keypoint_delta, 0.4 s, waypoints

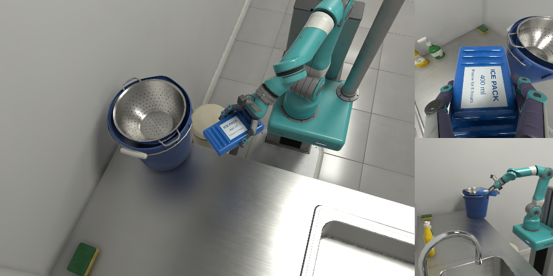R 9 843 470, -66 65 -38, -52 -2 86, 88, tips 0 -52 124, 10 49 124, -10 51 125. Camera 2074, -7 88 47, 100 8 0

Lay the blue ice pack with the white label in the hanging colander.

R368509546467500533506498519t500532501i500460496m500481503
